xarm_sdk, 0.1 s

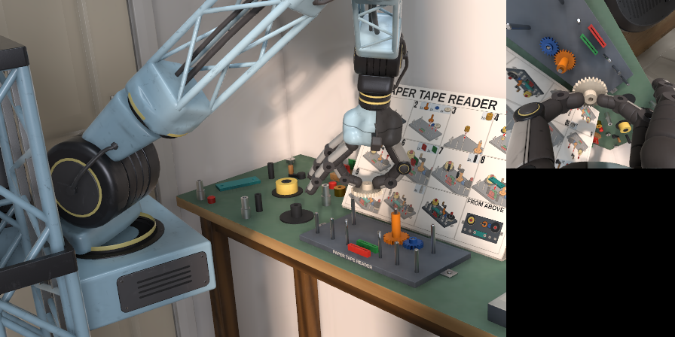R 602 71 119, 0 19 -98, -80 58 12, 19, tips 0 -22 158, 30 110 168, 0 20 160, -30 110 168. Base. Camera -196 -1006 621, 43 85 -32, 87 -48 -9
arm.set_servo_cartesian([601.7, 71.0, 118.6, 173.3, 8.6, -126.9])
arm.set_gripper_position(105)
arm.move_thumb(0.0, -22.2, 157.5)
arm.move_index(30.3, 110.0, 167.6)
arm.move_middle(0.0, 20.0, 159.6)
arm.move_ring(-30.3, 110.1, 167.6)
base.move(0.0, 0.0, 0.0)

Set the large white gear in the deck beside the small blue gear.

arm.set_servo_cartesian([613.8, 14.1, 113.0, 173.5, 8.0, -128.6])
arm.set_gripper_position(88)
arm.move_thumb(0.0, -21.1, 157.2)
arm.move_index(30.3, 110.5, 167.6)
arm.move_middle(0.0, 18.4, 159.0)
arm.move_ring(-30.3, 110.2, 167.5)
